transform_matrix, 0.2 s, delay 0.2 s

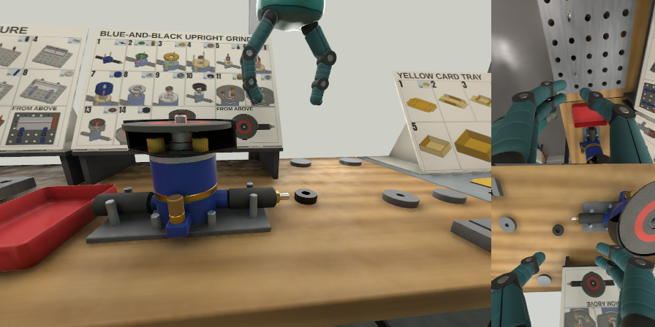R 466 -98 176, 1 2 -100, -2 100 2, 77, tips 0 -52 146, 12 42 147, -12 42 147. L 372 452 195, 0 0 -100, 98 -17 0, 19, tips 0 19 145, 12 -18 146, -12 -18 147. Base. Head -6 16. Camera 190 -10 147, 96 -10 -27, -11 -99 0
right matrix: -1.000 -0.021 0.007 0.466 -0.021 1.000 0.015 -0.098 -0.007 0.015 -1.000 0.176; gripper: 0.077; thumb: 0.000 -0.052 0.146; index: 0.012 0.042 0.147; middle: -0.012 0.042 0.147
left matrix: 0.173 0.985 0.004 0.372 0.985 -0.173 0.000 0.452 0.001 0.004 -1.000 0.195; gripper: 0.019; thumb: 0.000 0.019 0.145; index: 0.012 -0.018 0.146; middle: -0.012 -0.018 0.147
base: 0.000 0.000 0.000
head: -0.107 0.276

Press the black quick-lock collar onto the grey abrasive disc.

right matrix: -1.000 -0.005 -0.008 0.459 -0.005 1.000 0.019 -0.140 0.008 0.019 -1.000 0.120; gripper: 0.054; thumb: 0.000 -0.038 0.146; index: 0.012 0.032 0.147; middle: -0.012 0.031 0.147
left matrix: 0.173 0.985 0.004 0.372 0.985 -0.173 0.001 0.452 0.001 0.003 -1.000 0.195; thumb: 0.000 0.020 0.145; index: 0.012 -0.019 0.146
